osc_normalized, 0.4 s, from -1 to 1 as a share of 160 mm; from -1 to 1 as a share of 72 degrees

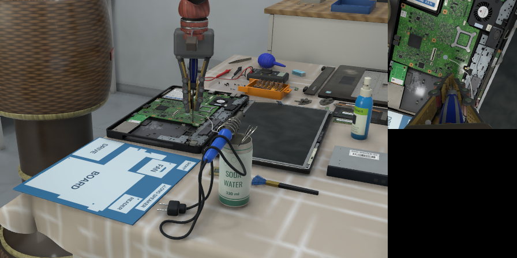R 441 -340 62, -1 0 -100, 100 -5 -1, 11. Base. Camera 416 -1443 457, 2 92 -39, 100 -2 1

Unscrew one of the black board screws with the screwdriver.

[-0.006, -0.002, 0.000, 0.003, -0.002, 0.175, 0.98, 0.000, 0.000, 0.000]
